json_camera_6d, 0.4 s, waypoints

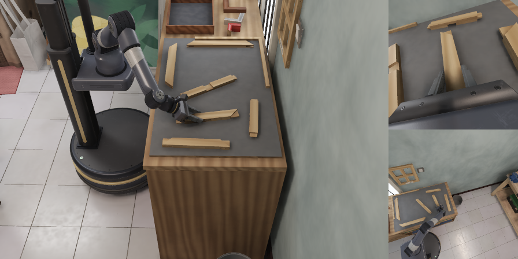R 20 -58 1737, 81 31 50, 15 72 -67, 40. Base. Camera 1253, -1 -69 -73
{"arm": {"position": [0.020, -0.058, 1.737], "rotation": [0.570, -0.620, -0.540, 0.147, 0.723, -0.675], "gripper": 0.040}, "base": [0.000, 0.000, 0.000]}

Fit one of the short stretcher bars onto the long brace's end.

{"arm": {"position": [0.021, -0.073, 1.723], "rotation": [0.571, -0.617, -0.541, 0.143, 0.724, -0.675], "gripper": 0.026}, "base": [0.000, 0.000, 0.000]}
